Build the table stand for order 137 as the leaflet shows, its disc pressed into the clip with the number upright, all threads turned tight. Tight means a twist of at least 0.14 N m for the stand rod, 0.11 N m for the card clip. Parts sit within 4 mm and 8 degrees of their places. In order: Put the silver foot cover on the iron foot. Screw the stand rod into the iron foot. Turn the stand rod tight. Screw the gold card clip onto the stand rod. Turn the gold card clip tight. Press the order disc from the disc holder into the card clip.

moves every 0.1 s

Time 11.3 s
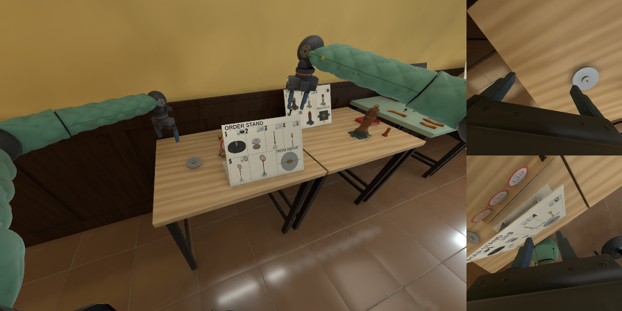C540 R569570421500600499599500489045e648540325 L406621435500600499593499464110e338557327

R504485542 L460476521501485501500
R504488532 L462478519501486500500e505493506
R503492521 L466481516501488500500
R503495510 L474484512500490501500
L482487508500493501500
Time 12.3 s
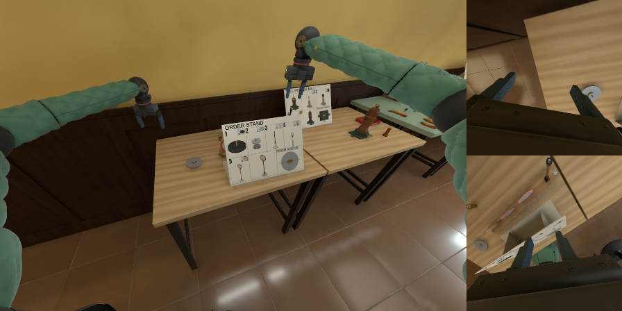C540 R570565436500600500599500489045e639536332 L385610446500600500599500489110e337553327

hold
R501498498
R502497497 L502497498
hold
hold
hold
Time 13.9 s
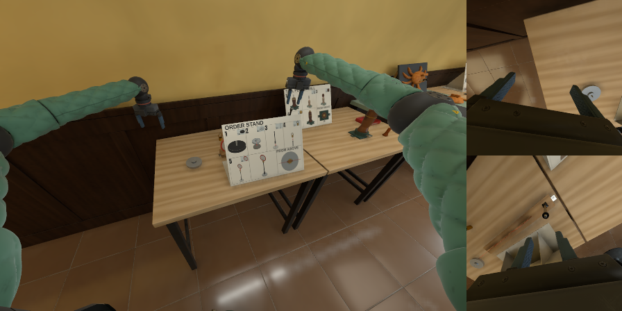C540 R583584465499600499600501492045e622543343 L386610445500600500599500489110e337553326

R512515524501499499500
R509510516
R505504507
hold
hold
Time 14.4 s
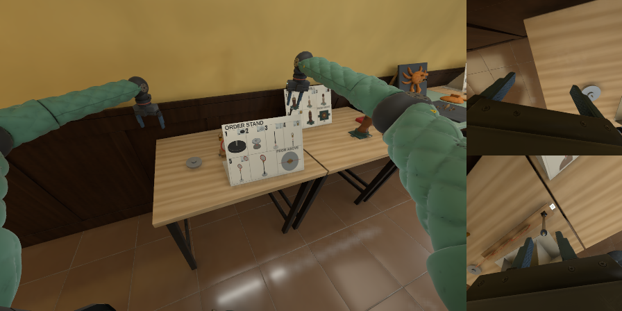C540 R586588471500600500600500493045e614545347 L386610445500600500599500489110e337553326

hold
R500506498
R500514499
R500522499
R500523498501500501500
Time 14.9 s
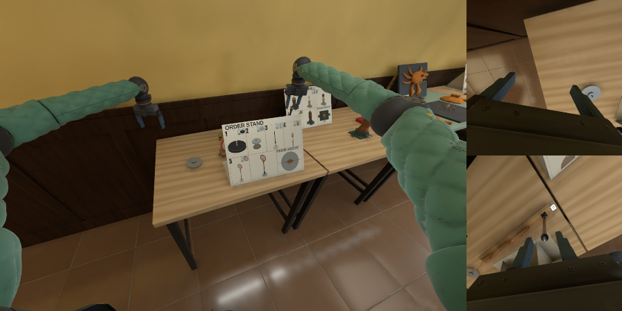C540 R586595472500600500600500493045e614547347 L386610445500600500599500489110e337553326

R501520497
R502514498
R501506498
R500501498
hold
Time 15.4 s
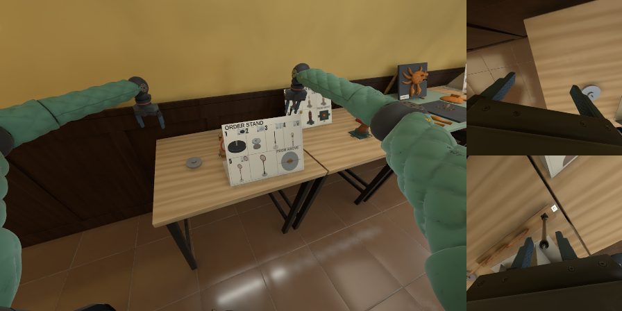C540 R586601471500600501600500493045e616551346 L386610445500600500599500489110e337553326

R500498498500500500460
R501499498500500500460
R501499498500500500460
R501499498500500500478
hold
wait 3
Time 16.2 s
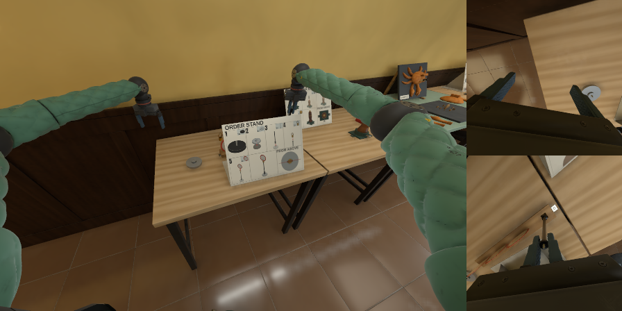C540 R586601471500600500600500493015e616551346 L386610445500600500599500489110e337553326

R501490499
R501481499
R501470498500499500500
R500465497500497500500
R496456496500495500500
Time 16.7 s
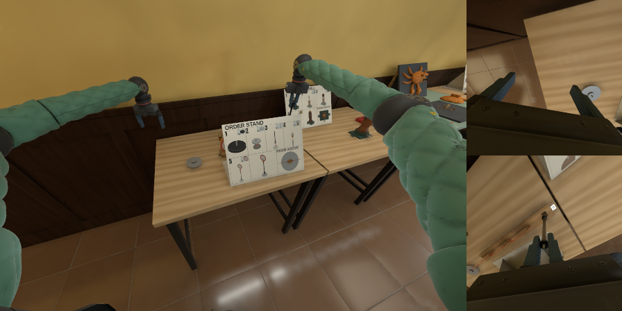C540 R585589471500600500600500495015e615546346 L386610445500600500599500489110e337553326

R491450494500492500500
R482449490500490500500 L501498499
R472454487500489500500
R462465483500490500500
R455473481501490501500
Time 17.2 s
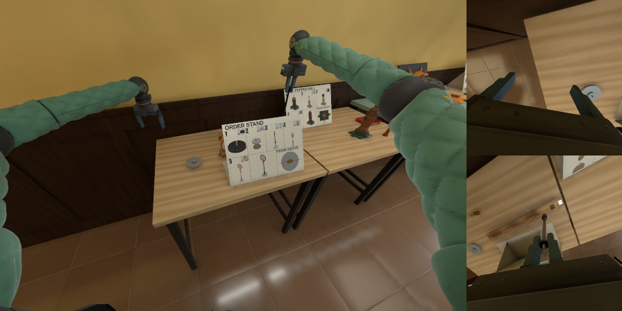C540 R572567466500600500599500513015e613535346 L386610445500600500599500489110e337553327

R452484479500491501500
R451490478500492500500
R449495477500493500500
R448496477500492500500
R449496478500492501500
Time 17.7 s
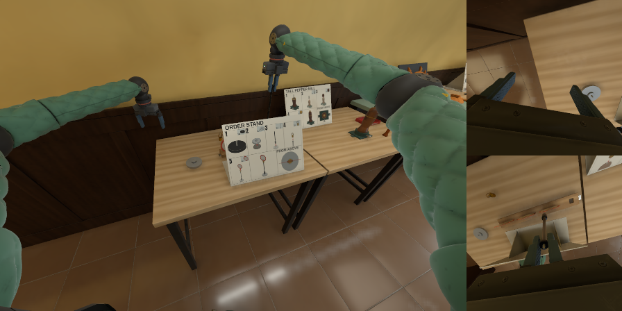C540 R546564455500600501596499527015e611534347 L386610445500600500599500489110e338553327

R448496478500492501500
R449497477500492500500
R448497477499492500500
R449496477500492500500
R449496478500493501500e468499511
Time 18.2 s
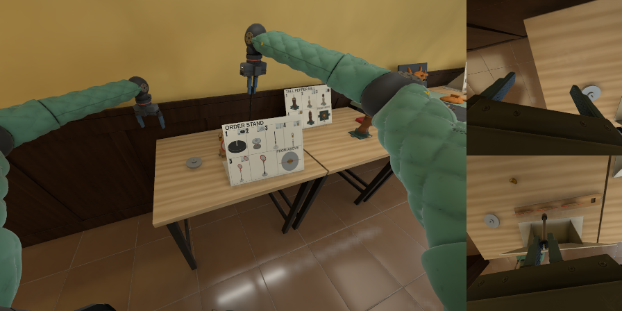C540 R519563445500600501592499540015e603533350 L386610445500600500599500489110e338553327

R450496478500493501500
R449496478500492500500
R449497477500492500500
R449497478500492500500
R448496477500492501500
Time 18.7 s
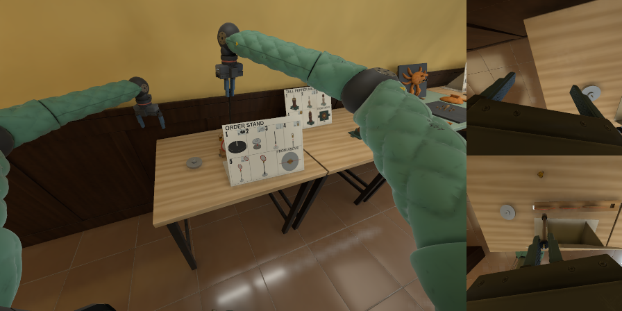C540 R492563434500600500585500552015e590532354 L386610445500600500599500489110e338553327

R450496478500492500500
R450496478500493500500
R450497478500493500500
R450499478500492501500
R450503478500491501500
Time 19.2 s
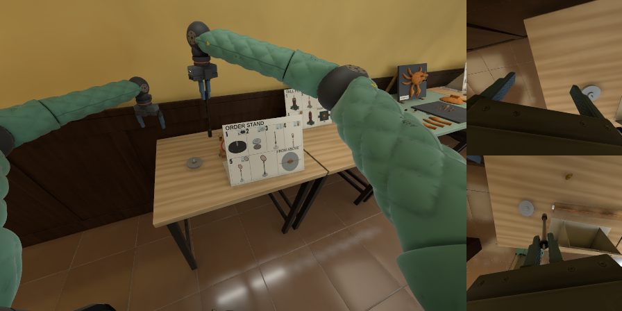C540 R468562425500600500578500562015e574531356 L386610445500600500599500489110e338553327

R452511479500491500500
R455519480500490500500
R463530483500490500500
R471538486500490500500
R482543490500491501500
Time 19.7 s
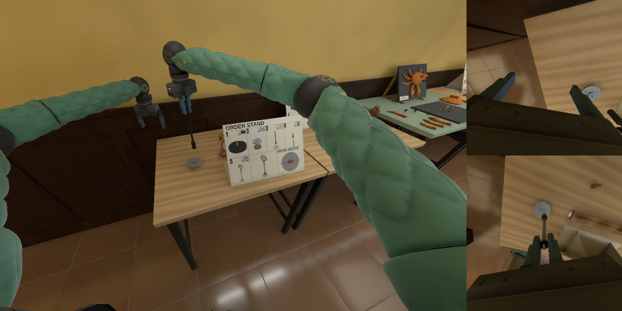C540 R446577416500600500565500576015e559537358 L387611445500600500599500489110e339553327

R490542494500492501500
R497534497501494500500
R499523498501496500500
R500510498500498500500
R501503498
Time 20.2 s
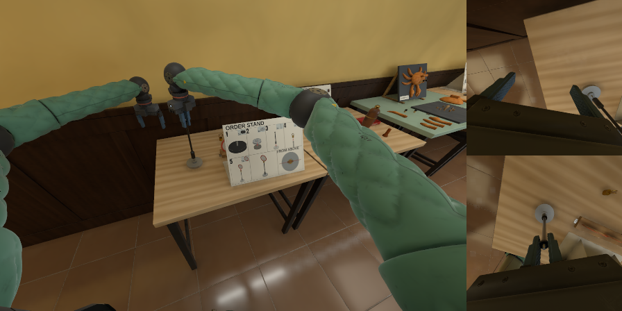C540 R443591415500600500558500581015e558545359 L387610445500600500599500489110e339553327

hold
hold
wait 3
R502497499
hold
hold
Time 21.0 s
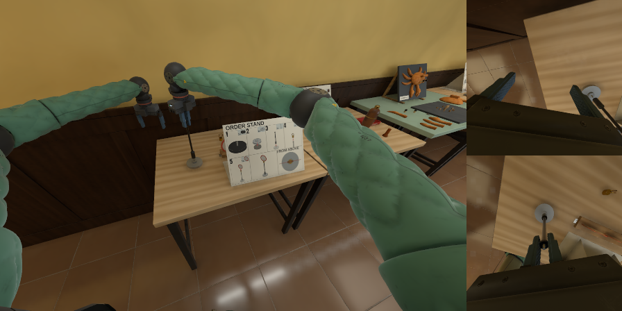C540 R444591415500600500558500581015e558545359 L387610445500600500599500489110e339553327

hold
R500502499
R500505500
R500506500
R501504499
R501503498
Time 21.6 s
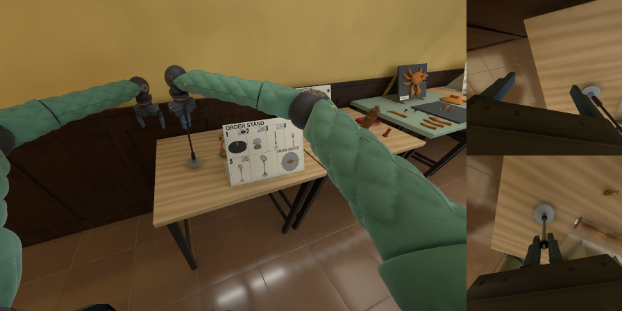C540 R444594416500600500558500581015e558547359 L387611445500600500599500489110e339553327

R501503498
R501502498
R501502499
hold
hold
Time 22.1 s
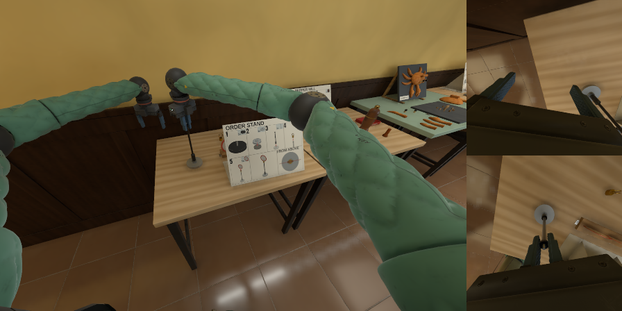C540 R444596416500600500558500581015e558548359 L387610445500600500599500489110e339553327

hold
R501499498
R501501498500504500500
R501501499500523500500
R501501500500544500500
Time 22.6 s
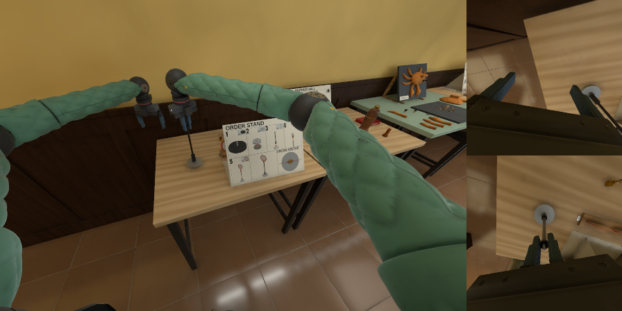C540 R443596416500600500574500568015e558548359 L387610445500600500599500489110e339553327

R501501500500556500500
R501501500500559500500
R501501500500559500500
R501501499500559500500
R501501499501559500500
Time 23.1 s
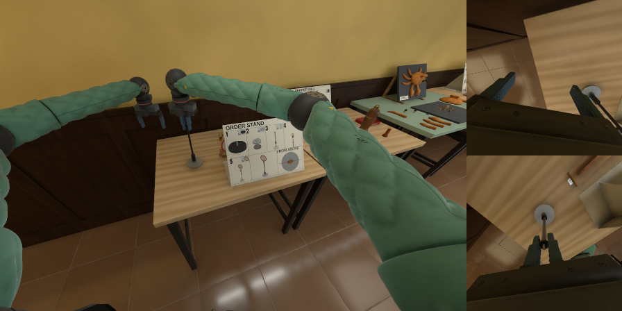C540 R443596416500600500598500482015e557548359 L387611446500600500599500489110e339553327

R502501499501559500500
R502501499500558501500
R501501499500558501500
R501501499500559500500
R501501499500558500500e490509500
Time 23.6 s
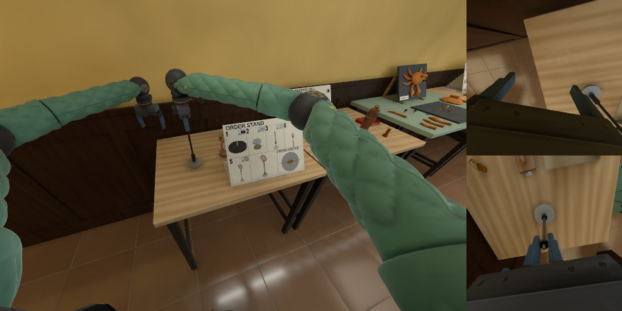C540 R443596416500600500524500403015e558547359 L387611446500600500599500489110e339553327

R502501499500559500500
R502501499500559500500
R501501499500559500500
R501501499500559500500
R501501499500559501500
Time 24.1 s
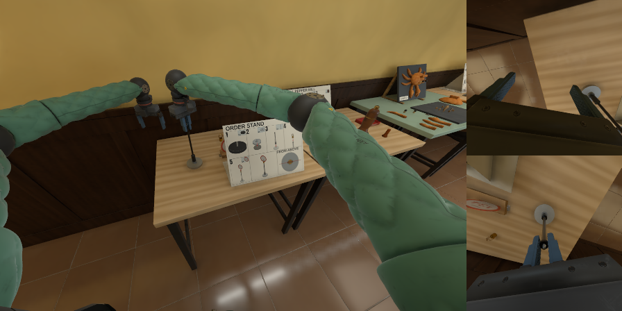C540 R443597416500600500437500422015e557549359 L387611446500600500599500489110e339553327

R501501499500559501500
R501501499500559500500
R501500499500558500500
R501500499500559500500
R501500499500559501500
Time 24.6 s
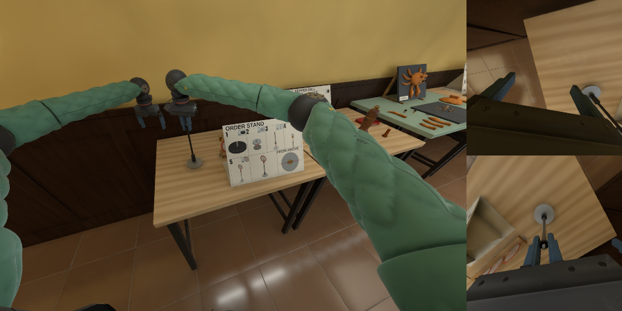C540 R443597416500600500403500526015e557549359 L387611446500600500599500489110e339553327

R501500499500559501500
R501500499500558501500
R501500499500558500500e492510499
R501500499500559500500
R501500499500558501500
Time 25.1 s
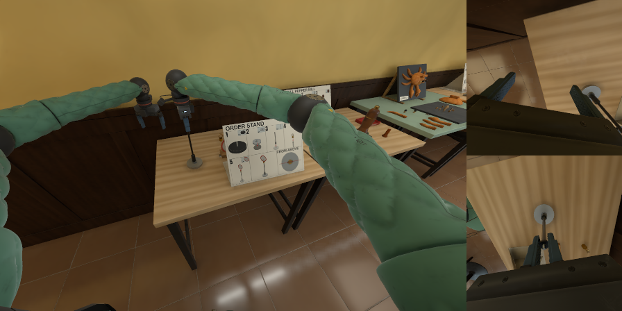C540 R444597416500600500464500593015e557550359 L387611446500600500599500489110e339553327

R501501499500555501514
R501501499500536500500
R501501499500514500500
hold
hold
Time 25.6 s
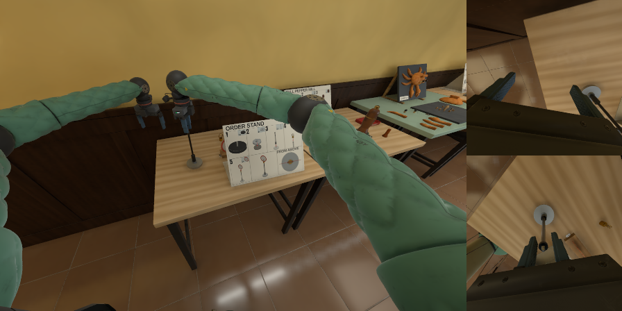C540 R444598416500600500515500599029e558550359 L387611445500600500599500489110e339553327

hold
R501497498
hold
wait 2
R500498498
hold
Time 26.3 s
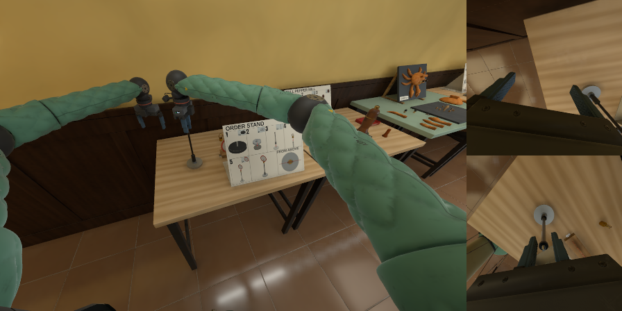C540 R443598416500600500515500599029e558550359 L387611445500600500599500489110e339553327

hold
hold
R501498499500477500500
R501498498500454500500
R501498498500443500500
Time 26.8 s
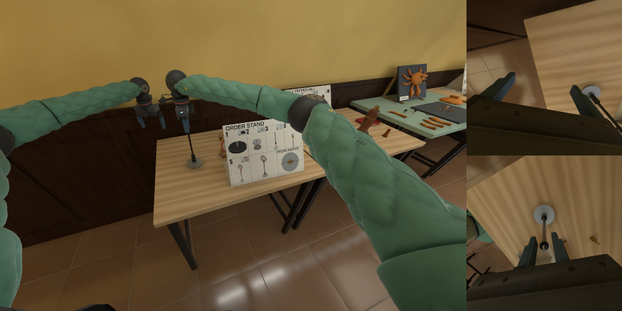C540 R443597416500600500474500597029e558550359 L387611445500600500599500489110e339553327

R501498498501441500500
R501498499501441500500
R501499499500442500500
R501499499500442500500
R501499498500441500500
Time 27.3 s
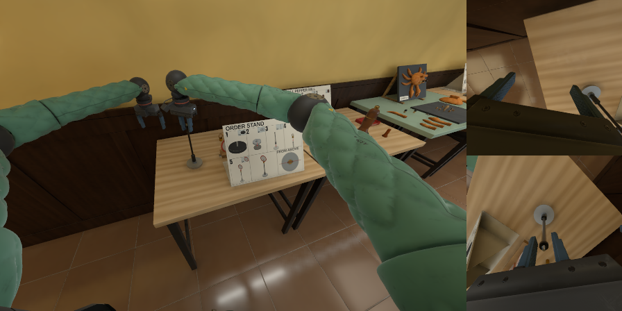C540 R443598416500600500403500526029e558549359 L387611445500600500599500489110e339553327

R501498498500441500500
R501498498500442500500
R501498499501441500500
R501498499501442500500
R501498499500441500500
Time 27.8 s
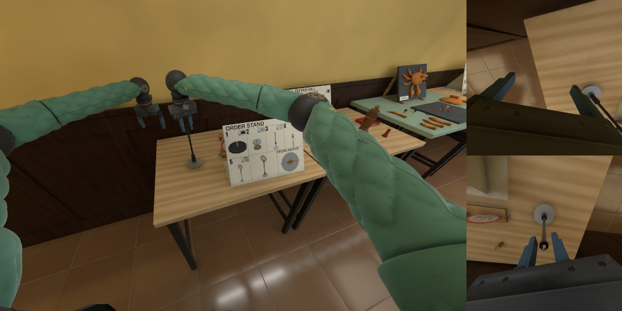C540 R443597416500600501429500430029e558549359 L387611445500600500599500489110e339553327

R501498498500441500500
R501499498500441500500
R501499498500441500500
R501498499500441500500
R501498499500441500500
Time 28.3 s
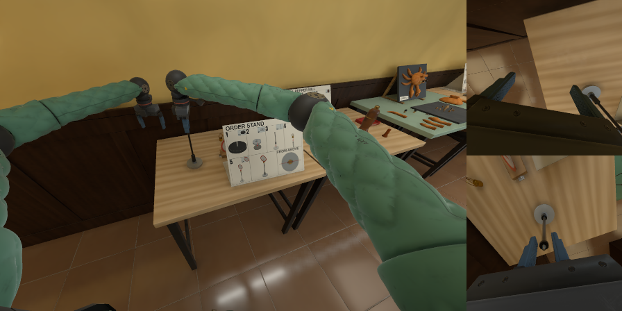C540 R443597416500600500525500403029e558548359 L387611445500600500599500489110e339553327

R501498499500441500500
R501499498500440500500
R501498498501440500500
R501498499501442500500
R501498499500441500500
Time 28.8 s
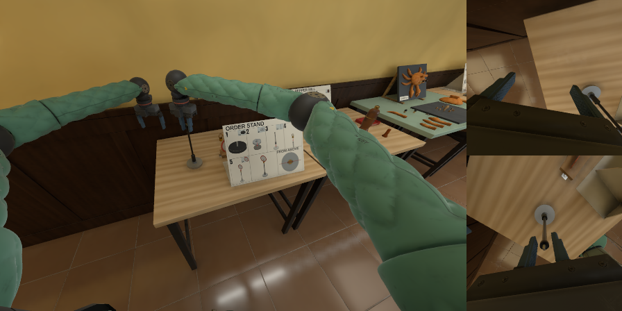C540 R443597416500600501596501473029e558548359 L387611445500600500599500489110e339553327

R501499499500441500500
R501499498500441500500e490509500
R501498498500441500500
R501498498500442499500
R501497499501445500500
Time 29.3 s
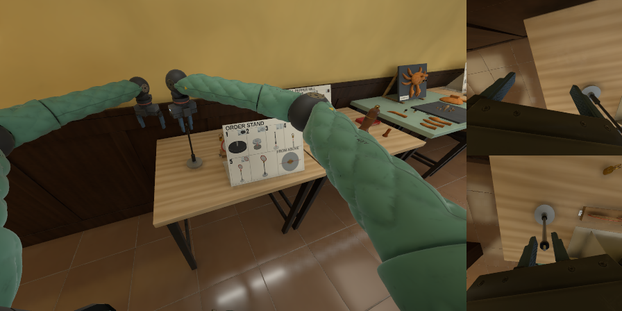C540 R443597416500600500572500570029e558549359 L387611445500600500599500489110e339553327

R501498499501464500500
hold
R501498499500498500500
R501499498500500500471
hold
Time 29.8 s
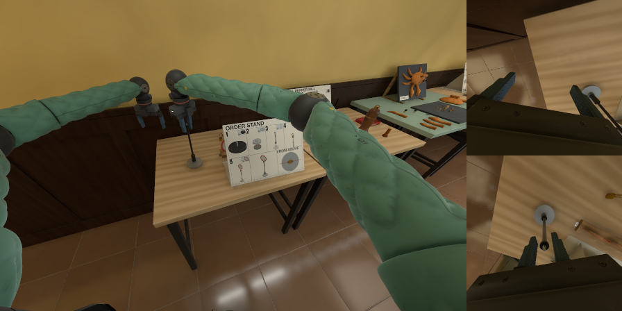C540 R443597416500600501555500584029e558548359 L387611445500600500599500489110e339553327

hold
R501498499
hold
hold
R501498498500504500500
R501499499500523500500
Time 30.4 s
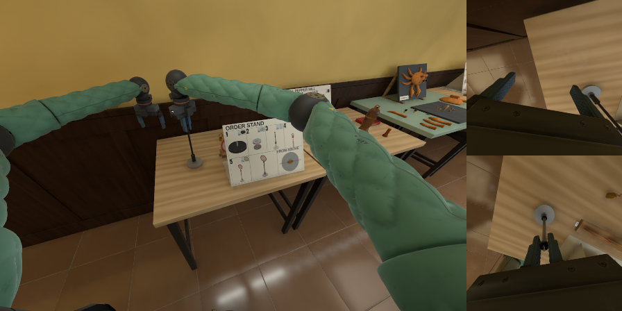C540 R443597416500600500557500583015e558549359 L387611445500600500599500489110e339553327

R501499499500544500500
R501500498500557500500
R501500498500559500500
R501500499500559500500
R501500499500558501500
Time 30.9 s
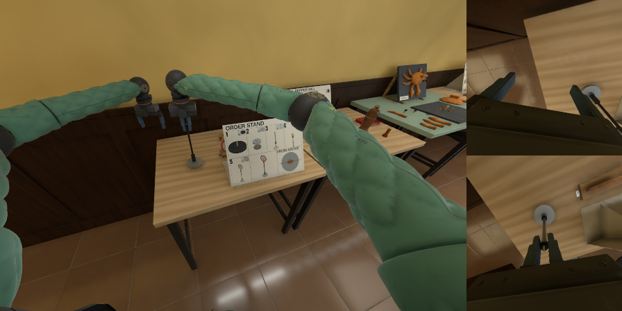C540 R443597416500600500600500505015e558548359 L387611445500600500599500489110e339553327

R501500498500558501500
R501500498500558501500
R500500499500559501500e490508500
R500500499500560501500
R501500498500559501500
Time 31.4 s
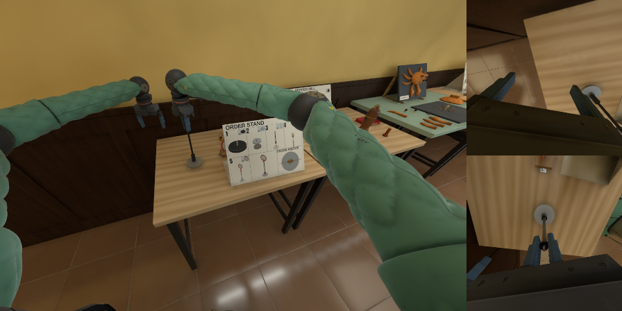C540 R443597416500600500564500423015e557548359 L387610445500600500599500489110e339553327

R501500499500560501500
R501500499500559500500
R501500499500558500500
R501500498500558500500e491509500
R501500498500559500500
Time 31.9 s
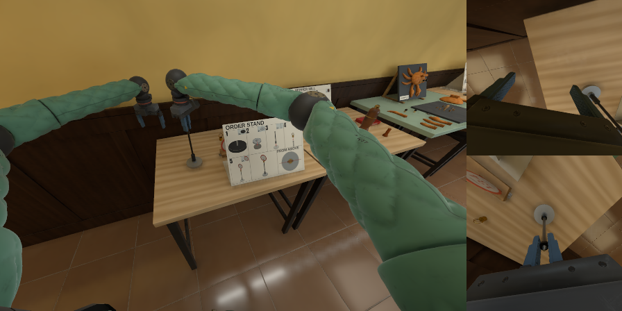C540 R443597416500600500455500411015e558549359 L387610445500600500599500489110e339553327

R501500499500559500500
R501500499500558500500
R501500499500558500500
R501500499500559500500
R501500499500559500500
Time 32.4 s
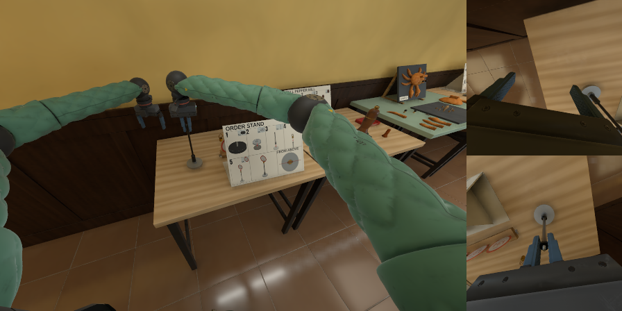C540 R443598416500600500401500484015e558550359 L387611445500600500599500489110e339553327

R501500498500559500500
R501500498500560501500
R501500499500558501500
R500500499500559500500
R500500499500558500500
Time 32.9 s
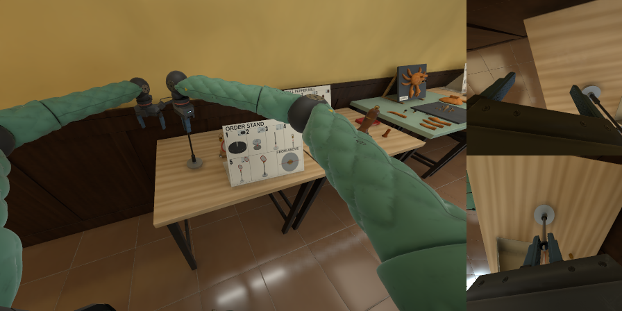C540 R443598416500600500436500577015e557550359 L387611445500600500599500489110e339553327

R501500499500559500500
R501500499500555501514e491510500
R501500499500536500500
R501500499500515500500
hold
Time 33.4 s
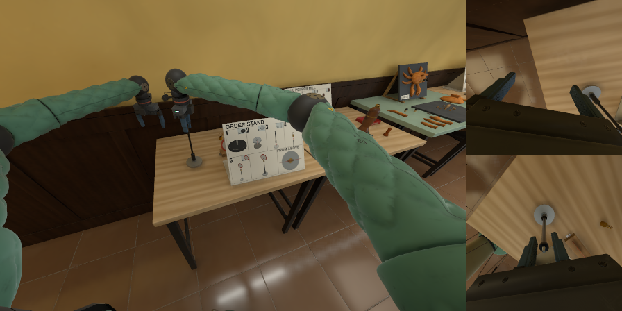C540 R443596416500600500515500599029e557549359 L387609445500600500599500489110e339552327

hold
hold
R501498498
hold
hold
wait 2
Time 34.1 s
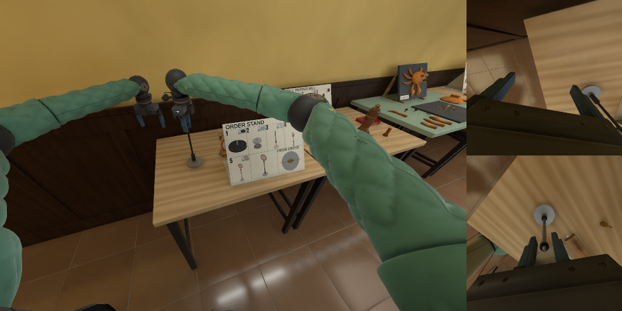C540 R443597416500600500515500599029e558549359 L387609445500600500599500489110e339552327

R501498499501477500500
R501498499501454500500
R501498498500442500500
R501498498500442500500
R501498499500440500500
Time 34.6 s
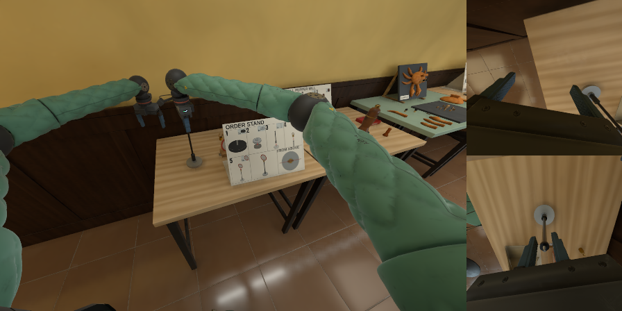C540 R443596416500600500446500584029e558549359 L387609445500600500599500489110e339552327

R501498499500440500500
R501499498500441500500
R501499498501442500500
R501498499501441500500
R501498499500441500500
